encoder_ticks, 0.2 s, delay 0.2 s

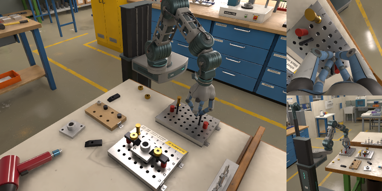R joints 56 -42 17 111 0 52 -28, 500 -226 74, 0 0 -100, 97 23 0, 15, tips 0 -18 156, 17 0 157, 0 16 157, -17 0 156. Torso joints 582. Base. Camera 838 -917 703, -57 56 -60, 70 72 0
2683,1575,2245,3312,2051,2638,1730,15,0,-18,156,17,0,157,0,16,157,-17,0,156,582,0,0,2048

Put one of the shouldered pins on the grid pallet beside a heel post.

2684,1575,2252,3318,2048,2623,1731,1,0,-5,150,-5,1,145,0,-8,143,2,1,145,582,0,0,2048
